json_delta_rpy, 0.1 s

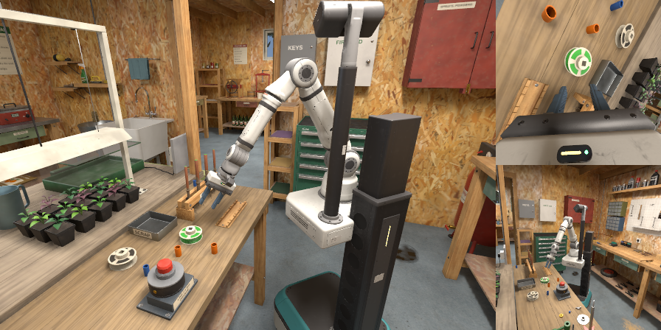R 161 552 906, 10 54 -84, 6 84 55, 44. Base. Camera -722 744 1401, 87 -36 -35, -38 -92 -1

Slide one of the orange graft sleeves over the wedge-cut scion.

{"arm": {"position": {"x": -12.1, "y": -1.9, "z": -5.7}, "rotation": {"roll": 0.2, "pitch": 6.8, "yaw": -3.4}}}
